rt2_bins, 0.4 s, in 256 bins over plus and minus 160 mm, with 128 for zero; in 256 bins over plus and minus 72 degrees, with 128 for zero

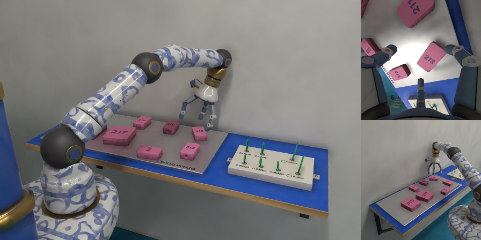R 579 -188 75, -19 29 -94, 49 -80 -35, 108, tips 0 -62 147, 54 31 146, -54 31 146. Base. Camera -530 -577 584, 85 35 -40, 38 -92 0

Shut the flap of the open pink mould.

0 101 127 189 128 128 128 59 128 128 128 128 128 128 128 128 128 128 128 128
